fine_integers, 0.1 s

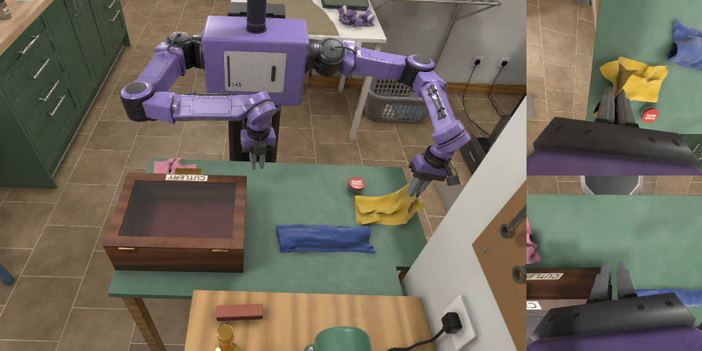R 403 17 122, 0 0 -100, -18 98 0, 15. L 474 493 95, 8 -16 -98, 1 -99 16, 8. Base. Camera 1200 9 931, -68 2 -73, -1 100 4
40302,1668,12247,-2871,31274,22,1483,47406,49307,9546,29766,257,1212,843,0,0,0

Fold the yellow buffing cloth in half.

40327,1692,12272,-2871,31270,33,1483,47413,46292,9925,31678,108,917,488,-1,-2,-2
